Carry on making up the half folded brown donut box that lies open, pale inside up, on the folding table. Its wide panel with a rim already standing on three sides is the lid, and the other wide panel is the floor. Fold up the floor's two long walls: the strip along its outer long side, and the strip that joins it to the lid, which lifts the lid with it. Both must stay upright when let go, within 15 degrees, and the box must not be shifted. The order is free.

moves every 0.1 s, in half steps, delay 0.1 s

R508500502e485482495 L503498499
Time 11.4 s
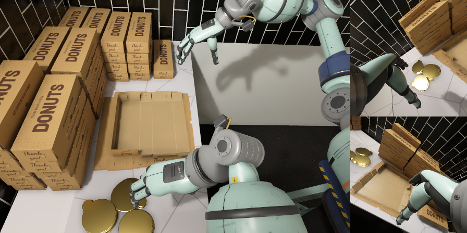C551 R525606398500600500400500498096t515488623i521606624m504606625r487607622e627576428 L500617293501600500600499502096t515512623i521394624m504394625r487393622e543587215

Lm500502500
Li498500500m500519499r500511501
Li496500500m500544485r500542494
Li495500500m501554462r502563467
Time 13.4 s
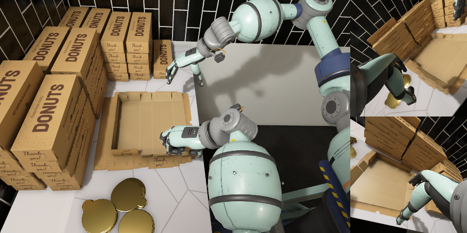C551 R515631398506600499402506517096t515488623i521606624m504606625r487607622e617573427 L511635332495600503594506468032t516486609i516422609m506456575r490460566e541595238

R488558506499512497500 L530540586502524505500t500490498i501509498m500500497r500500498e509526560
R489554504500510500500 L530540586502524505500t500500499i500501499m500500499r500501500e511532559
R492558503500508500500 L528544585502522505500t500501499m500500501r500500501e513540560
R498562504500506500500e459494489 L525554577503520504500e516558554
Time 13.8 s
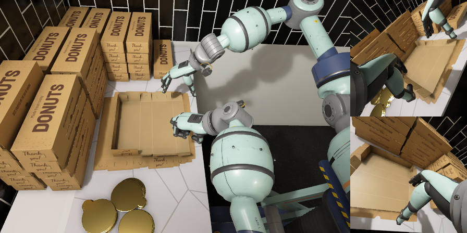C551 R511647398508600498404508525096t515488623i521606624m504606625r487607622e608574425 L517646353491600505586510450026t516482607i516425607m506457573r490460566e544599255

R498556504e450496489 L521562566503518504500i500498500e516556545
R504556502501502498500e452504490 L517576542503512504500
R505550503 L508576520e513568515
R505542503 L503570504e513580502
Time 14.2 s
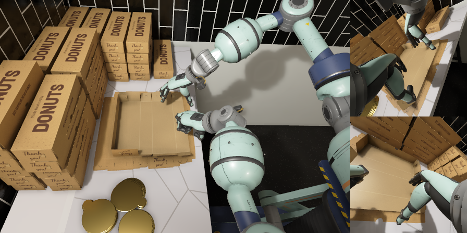C551 R510658398509600498404509526096t515488623i521606624m504606625r487607622e604575425 L520660363490599507581512443028t516482607i516423607m506456574r490460566e546607262

R505528503 L503550499e512564499
R505516503 L503530499500500500500
L503512499
hold
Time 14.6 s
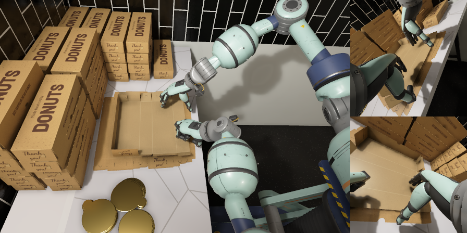C551 R510664398508600498404509526096t515488623i521606624m504606625r487607622e601577425 L520669363490599507581512443028t516482607i516423607m506456574r490460566e548619262

L503498499
hold
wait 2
R509494504 L505496498
hold
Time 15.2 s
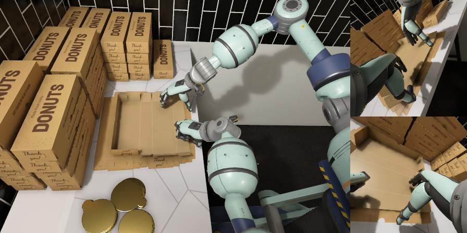C551 R510664398508600498404509526096t515488623i521606624m504606625r487607622e601577425 L520669363490599507581512443028t516482607i516423607m506456574r490460566e548619262

hold
hold
R506498501
R508506502
R508518502
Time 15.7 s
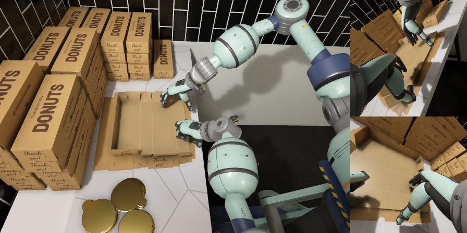C551 R511664398508600498404509526096t515488623i521606624m504606625r487607622e601577425 L520669363490599507581512443028t516482607i516423607m506456574r490460566e548619262

R508524502
R508522502
R508518502
R508514502
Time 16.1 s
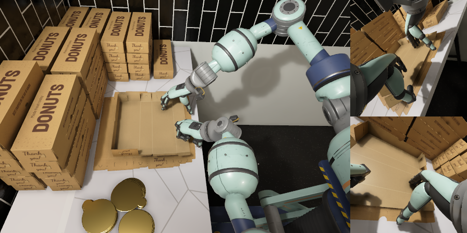C551 R511669398508600498404508526096t515488623i521606624m504606625r487607622e600579425 L520669363490599507581512443028t516482607i516423607m506456574r490460566e548619262

hold
R507512503499500497500
Rm501501501
hold
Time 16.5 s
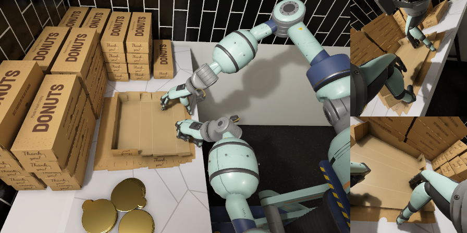C551 R510669398505600499404505526096t515488623i521606624m503605625r487607622e600580425 L520669363490599507581512443028t516482607i516423607m506456574r490460566e548619262

Rm501503501
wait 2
Rm502503501 L502504501
Rm502504501 L502508501
L499510502
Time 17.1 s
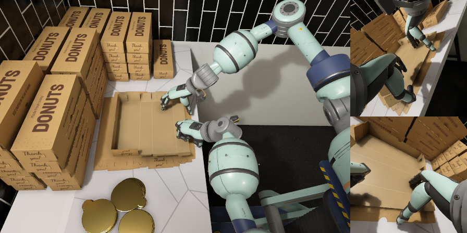C551 R511669398505600499404505527096t515488623i521606624m504605625r487607622e600580425 L520670363490599507581512443028t516482607i516423607m506456574r490460566e548620262

L499510502
L500512500
Rm502505501 L500512500
L500510500
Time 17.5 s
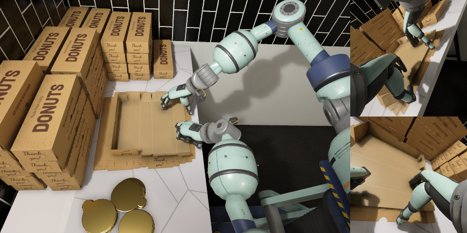C551 R511669398505600499404505527096t515488623i521606624m504605625r487607622e600580425 L520672363490599507581512443028t516482607i516423607m506456574r490460566e549621263

L502508501
Rm502506500 L502506501
L500506500
L500508500
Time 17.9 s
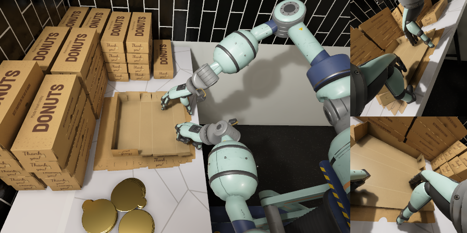C551 R511669398505600499404505527096t515488623i521606624m504605626r487607622e600580425 L520673363490599507581513443028t516482607i516423607m506456574r490460566e549622263

Rm502506499 L500508500e504518500
L502508501e507524499
Rm501506499 L500508500e507524499
L500506500
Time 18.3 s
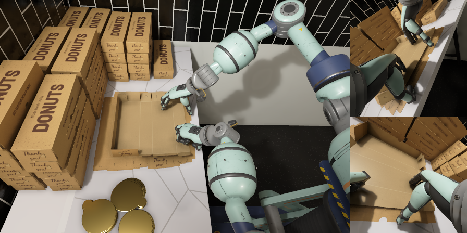C551 R511669398505600499404505527096t515488623i521606624m505609625r487607622e600581425 L520675363490599507581513443028t516482607i516423607m506456574r490460566e550626262

L502508501
Rm500502501 L500500500
Rm500501501 Lt500501500
Rm500500501 Lt501501500
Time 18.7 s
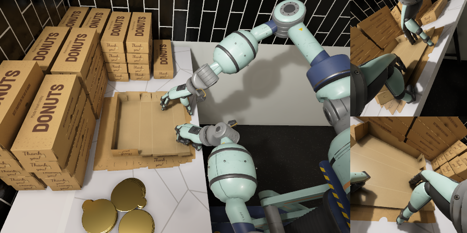C551 R511669398505600499404505526096t515488623i521606624m505609625r487607622e600581425 L520675363490599507581512443027t516482607i516423607m506456574r490460566e550626263

hold
Rm500500501
hold
Rm500499501 L502498501500502500500
R509512504 L501496503
Rm500498501 L499496502
L497498501
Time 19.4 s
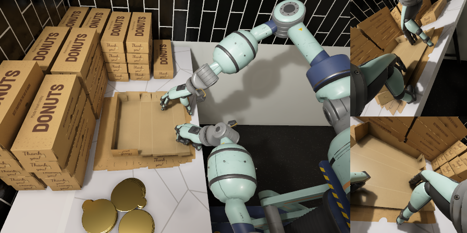C551 R510669398505600499404505526096t515488623i521606624m504608625r487607622e600581425 L520675363490599507580512442028t516483606i516423607m506456574r490460566e550626262

Rm500498501 L496498500
L496500500
Rm500497501 L496500500
L496500500
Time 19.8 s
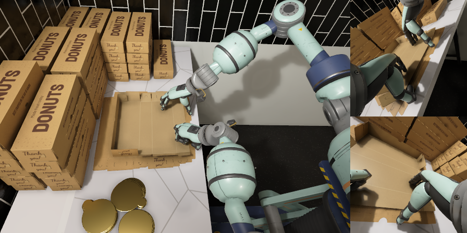C551 R510669398505600499404505526096t515488623i521606624m504608625r487607622e600581425 L519675363490599507580512442028t516483606i516423607m506456574r490460566e550626262

R512512503 L496500500
L496500500
Rm500496502 L497500501
L497500501
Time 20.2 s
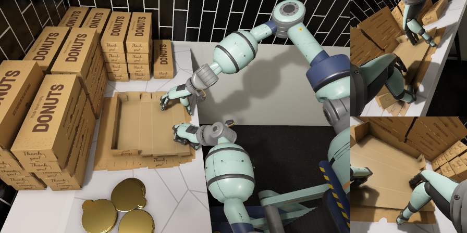C551 R510669398505600499404505526096t515488623i521606624m504608624r487607622e600581425 L518675363490599507581512442028t516483607i516423607m506456574r490460566e550625262

Rm500495502 L496500500
R512514503 L496500500
Rm500494502 L496500500
L496500500
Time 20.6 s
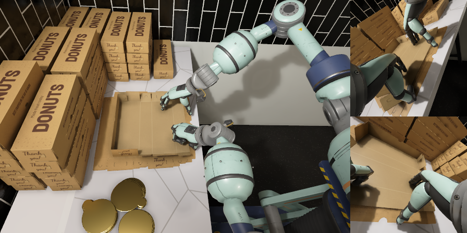C551 R510669398504600499404505526096t515488623i521606624m504608625r487607622e600581425 L517674363490599507580512442028t516483607i516423607m506456574r490460566e550625262

L494500499
L503500499
Rm500493503 Lt499499499
hold
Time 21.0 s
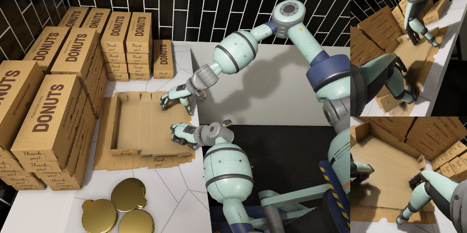C551 R510669398504600499404504526096t515488623i521606624m504608625r487607622e601581425 L516674363490599507580513442028t517483607i516423607m506456574r490460566e550625262

hold
Rm500493502
Rm500492502
L500500500
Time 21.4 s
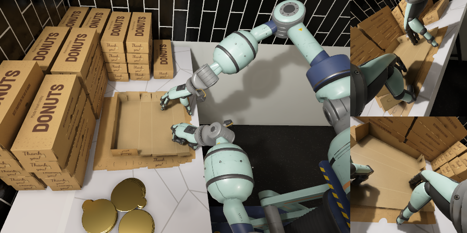C551 R510669398504600499404504526096t515488623i521606624m504608626r487607622e601581425 L516674363490599507580512442028t516482606i516423607m506456574r490460566e550625262

L498498499498500499500t500501500
hold
Rm501492501 L497496501
L497490501t499500500
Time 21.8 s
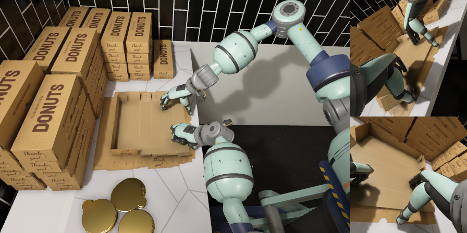C551 R510669398504600499404504526096t515488623i521606624m504607625r487607622e601581425 L516674363490599507581512442028t517483607i516423607m506456574r490460566e550625262

L498484499
R512512503m500491502 L498480499
L496480500
R513514504 L502488501
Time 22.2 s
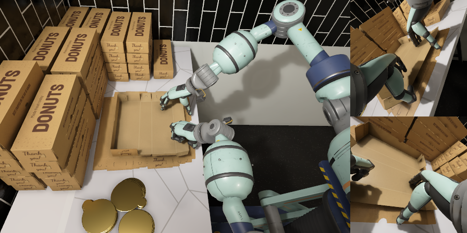C551 R510669398504600499404504526096t515488623i521606624m504607625r487607622e600581425 L515671363490599507581512442029t517483607i516423607m506456574r490460566e549624262

L513498502
L517510502
L513522502
Rm500491503 L500524500
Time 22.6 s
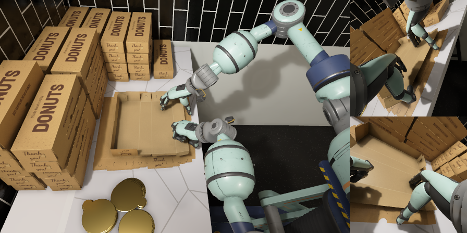C551 R510669398504600499404504526096t515488623i521606624m504607625r487607622e600581425 L517672363490599507581512442028t516483607i516423607m506456574r490460566e550624262

L487514500501498498500
L476504499
Rm500491502 L470492499500500500500
L472484498
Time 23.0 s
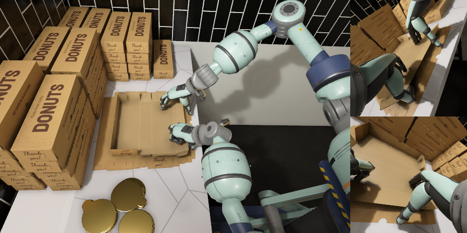C551 R510669398504600499404504526096t515488623i521606624m504607625r487607622e601581425 L513674363491599507581511443028t516483607i516423607m506456574r490460566e550625263

L477480498
R514514503m500491502 L479480498
L479480498
L479486498t500499500e499486506
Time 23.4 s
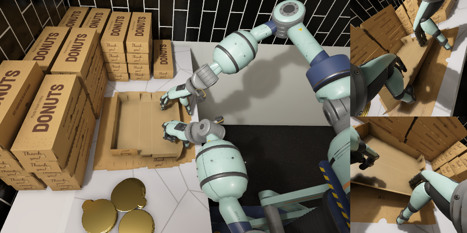C551 R510669398504600499404504526096t515488623i521606624m504607625r487607622e601581425 L508670362491599507581512442028t516483607i516423607m506456574r490460566e550623263

L483492498
L489496499
L494498499
L496500500
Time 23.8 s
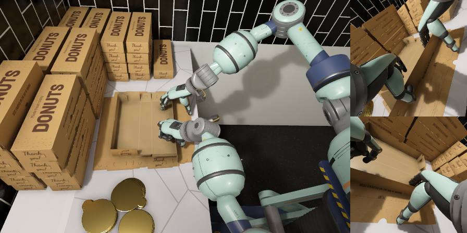C551 R510669398504600499404504526096t515488623i521606624m504607625r487607622e601581425 L504668362491599507581512443028t516483607i516423607m506456574r490460566e549620263

Lt500500499
Rm500490502 L509496500
L521492502
L524490501t499500500
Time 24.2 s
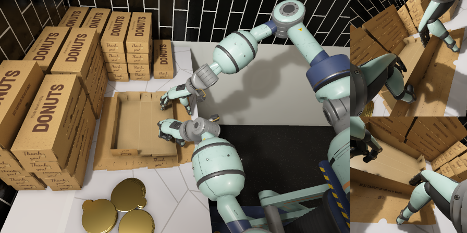C551 R510669398504600499404504526096t515488623i521606624m504607625r487607622e601581425 L505668362491599507581512443028t517482606i516423607m506456574r490460566e549620263

hold
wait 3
L504500502
L504502502
hold
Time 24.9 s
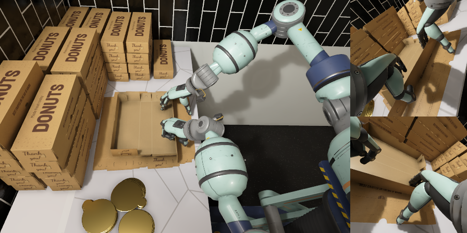C551 R510669398504600499404504526096t515488623i521606624m504606625r487607622e600581425 L507667362491599507581512442028t516482606i516423607m506456574r490460566e549620263

hold
L502500501
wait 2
Lt501502504i499497506
Lt503509512i498488514
Lt500519517i498478516
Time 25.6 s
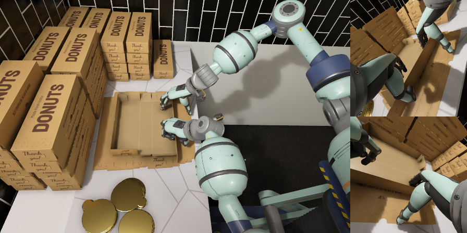C551 R510669398504600499404504526096t515488623i521606624m504606625r487607622e600581425 L507667362491599507581512442034t517486612i515418615m506456574r490460566e549620263

Lt497525512i500477509
Lt499519504
Lt499510499i501495499
Lt500504499
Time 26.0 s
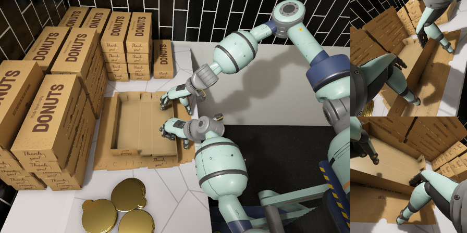C551 R510669398504600499404504526096t515488623i521606624m504606625r487607622e600581425 L507667362491599507581512442070t516510623i515395624m506456574r490460566e549620263

hold
hold
L502476501496504503500t499492502i500509502
Rm501491501 L502452501495510506500t500488502i500513502
L498438499493516510500t500486501i500514501
